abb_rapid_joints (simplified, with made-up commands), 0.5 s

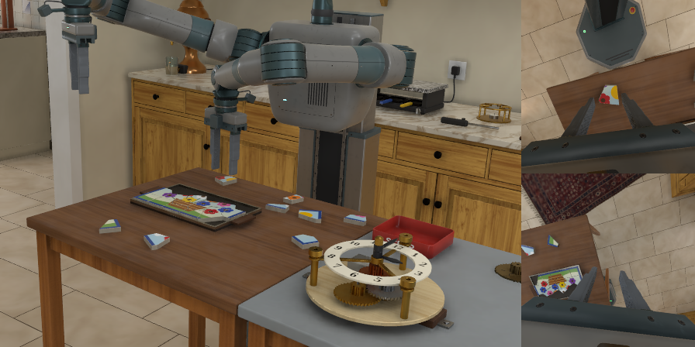R joints 117 53 -102 88 -74 100 62, 618 -401 283, 0 0 -100, -46 -89 0, 53. L joints 96 -11 -102 117 -91 75 -65, 315 -153 43, 0 0 -100, 22 98 0, 63. Torso joints 656. Base. Camera 1874 923 607, -82 -50 -29, -53 85 4
T_ROB_R: MoveAbsJ [117.3,52.9,-102.0,88.3,-74.1,100.3,62.3], v10, fine, tool0;
T_ROB_R: g_MoveTo 53.4;
T_ROB_L: MoveAbsJ [96.5,-11.0,-102.4,117.3,-90.9,75.2,-64.7], v10, fine, tool0;
T_ROB_L: g_MoveTo 63.5;
Set_torso [656.3];
Set_base [0.0,0.0,0.0];

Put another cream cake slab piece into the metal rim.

T_ROB_L: MoveAbsJ [94.5,-11.4,-104.8,116.7,-93.5,74.3,-65.0], v50, fine, tool0;
Set_base [-0.1,0.0,0.0];
